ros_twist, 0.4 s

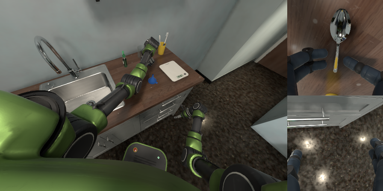R 550 -229 645, 39 6 -92, 68 -69 25, 126, tips 0 -75 146, 12 74 147, -12 74 147. L 824 185 924, 17 -11 -98, 39 92 -4, 26, tips 0 23 130, 12 -21 131, -12 -21 131. Camera 103 19 1509, 53 15 -84, 28 -96 0

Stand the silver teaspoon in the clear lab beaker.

right_twist: {linear: {x: 0.000, y: 0.000, z: 0.000}, angular: {x: 0.00, y: 0.00, z: 0.00}}
right_gripper: {position: 0.126}
right_thumb: {thumb_x: 0.000, thumb_y: 0.000, thumb_z: 0.000}
right_index: {index_x: 0.000, index_y: 0.000, index_z: 0.000}
right_middle: {middle_x: 0.000, middle_y: 0.000, middle_z: 0.000}
left_twist: {linear: {x: 0.000, y: 0.001, z: -0.022}, angular: {x: 0.00, y: 0.00, z: 0.00}}
left_gripper: {position: 0.017}
left_thumb: {thumb_x: 0.000, thumb_y: -0.013, thumb_z: 0.000}
left_index: {index_x: 0.000, index_y: 0.012, index_z: 0.000}
left_middle: {middle_x: 0.000, middle_y: 0.011, middle_z: 0.000}
